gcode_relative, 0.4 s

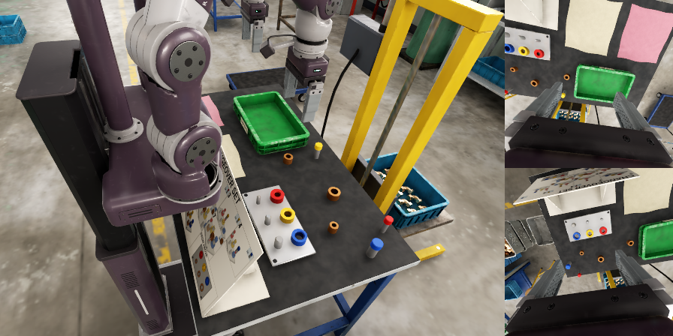R 342 -83 1273, 0 0 -100, 0 100 0, 94. L 359 314 1258, 0 0 -100, 0 100 0, 94. Base. Camera 25 -620 1660, 26 66 -70, 95 -32 5

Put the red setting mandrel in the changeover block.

T1 G91 G1 X0.1 Y0.3 Z0.0
T2 G91 G1 X0.1 Y0.3 Z-0.1
M100 (base) 31.8 -4.6 0.7
